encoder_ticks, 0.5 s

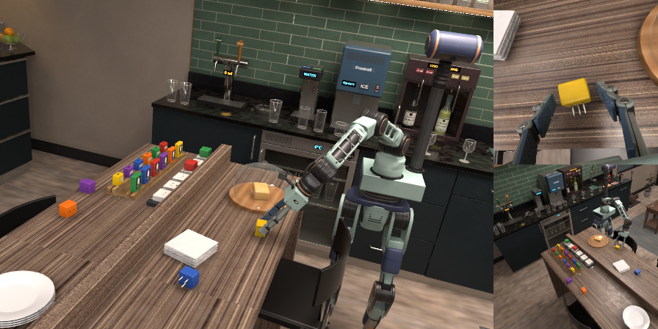R joints 24 60 -1 53 -37 53 78, 654 -435 43, 7 -57 -82, -99 -11 -1, 74. Torso joints 451. Base. Camera 2054 -271 842, -91 -17 -39, -23 97 12
2322,2728,2037,2655,1630,2650,2937,74,451,0,0,2048

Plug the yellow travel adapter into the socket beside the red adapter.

2320,2735,2034,2655,1629,2642,2942,34,451,0,0,2048
